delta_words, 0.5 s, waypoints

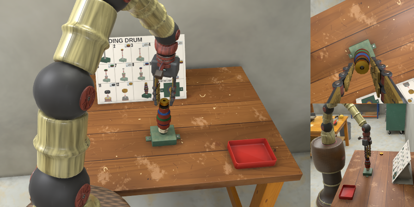R 41 773 955, 0 100 0, -97 0 25, 41. Camera 1783, 1 64 77, 100 -1 0

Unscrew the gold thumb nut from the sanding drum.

R up 1 near 1 cw 62
